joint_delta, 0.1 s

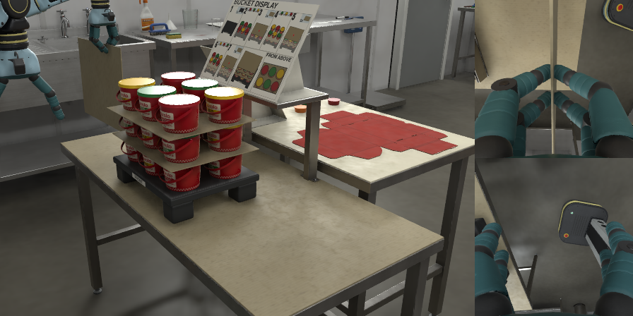R joints 88 82 -62 126 -74 111 37, 344 -317 390, 0 0 -100, -98 -18 0, 112, tips 18 -66 131, 19 66 132, -19 66 131, -19 -66 131. L joints 100 46 -79 53 85 -108 23, 566 409 397, 1 0 -100, -96 -29 0, 0, tips 18 5 130, 19 -7 131, -19 -6 131, -19 5 130. Torso joints 714. Base. Camera 439 -1359 675, 30 88 -37, 95 -32 -1

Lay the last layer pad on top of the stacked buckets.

R499496499497498501501500t501501501i500500500m500499500r500500500 L500495499490498501495500t500471479i500543460m500543459r500461462 B487496500
